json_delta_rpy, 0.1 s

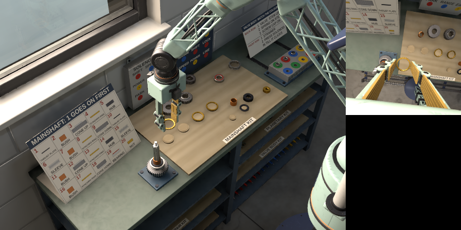R 652 364 217, 1 -1 -100, 0 -100 1, 56. Camera -238 1136 1531, 50 -45 -74, -68 -73 -2

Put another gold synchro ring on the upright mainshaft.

{"arm": {"position": {"x": -8.2, "y": 19.8, "z": 8.8}, "grip": 0.27}}
